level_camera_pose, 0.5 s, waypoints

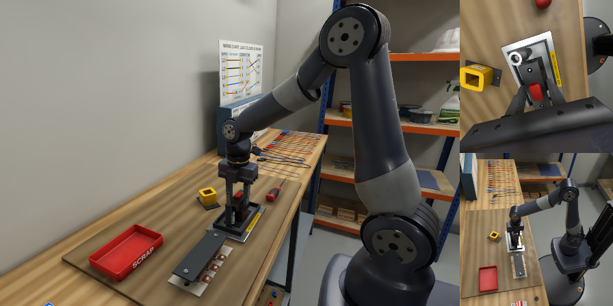R 21 398 644, 0 100 0, 89 0 -46, 43. Base. Camera 489, 0 36 93, 100 1 0
R505600411500600500589500454043 B500500500

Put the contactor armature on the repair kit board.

R505595411500600500589500455000
